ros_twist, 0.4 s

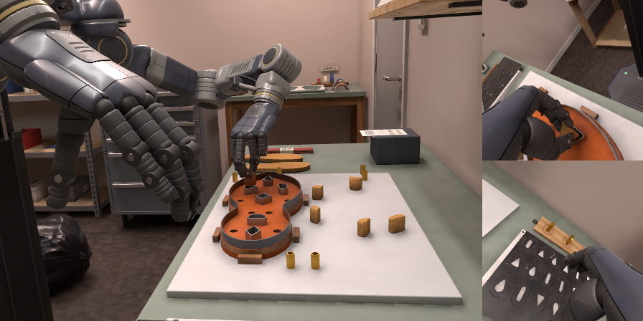R 418 -443 214, 0 0 -100, 100 0 0, 96, tips 15 -12 123, 21 106 124, 4 106 125, -13 107 122, -28 104 102. L 413 119 77, -1 -2 -100, 42 91 -2, 7, tips 15 -34 124, 24 -55 125, 5 -58 125, -10 -43 57, -22 -41 51. Base. Camera 593 -780 331, -20 95 -24, 98 20 -6

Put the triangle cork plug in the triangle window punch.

right_twist: {linear: {x: 0.000, y: 0.001, z: 0.000}, angular: {x: 0.00, y: 0.00, z: 0.00}}
right_gripper: {position: 0.096}
right_thumb: {thumb_x: 0.000, thumb_y: 0.000, thumb_z: 0.000}
right_index: {index_x: 0.000, index_y: 0.000, index_z: 0.000}
right_middle: {middle_x: 0.000, middle_y: 0.000, middle_z: 0.000}
right_ring: {ring_x: 0.000, ring_y: 0.000, ring_z: 0.000}
right_little: {little_x: 0.000, little_y: 0.000, little_z: 0.000}
left_twist: {linear: {x: -0.002, y: 0.001, z: -0.009}, angular: {x: -0.04, y: 0.00, z: 0.05}}
left_gripper: {position: 0.000}
left_thumb: {thumb_x: 0.000, thumb_y: -0.005, thumb_z: -0.002}
left_index: {index_x: -0.002, index_y: 0.003, index_z: -0.001}
left_middle: {middle_x: 0.000, middle_y: 0.003, middle_z: -0.001}
left_ring: {ring_x: 0.000, ring_y: 0.000, ring_z: 0.000}
left_little: {little_x: -0.002, little_y: -0.003, little_z: -0.003}
cmd_vel: {linear: {x: 0.000, y: 0.000}, angular: {z: 0.000}}
